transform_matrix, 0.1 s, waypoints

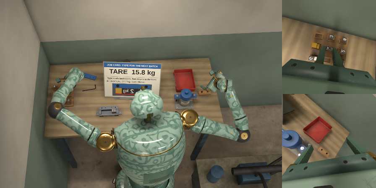R 352 -471 196, 71 9 -70, 51 -75 42, 110. L 587 426 79, 11 54 -83, 98 -20 0, 23. Base. Camera -527 264 1841, 47 -16 -87, -28 -96 2
right matrix: 0.478 0.514 0.712 0.352 0.660 -0.745 0.095 -0.471 0.579 0.425 -0.696 0.196; gripper: 0.110
left matrix: 0.165 0.980 0.111 0.587 0.816 -0.199 0.544 0.426 0.555 0.000 -0.832 0.079; gripper: 0.023
base: 0.000 0.000 0.000

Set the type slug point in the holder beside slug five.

right matrix: 0.478 0.514 0.712 0.352 0.660 -0.745 0.095 -0.471 0.579 0.425 -0.696 0.197
left matrix: 0.175 0.977 0.124 0.590 0.808 -0.214 0.549 0.426 0.563 0.004 -0.826 0.077
base: 0.000 0.000 0.001
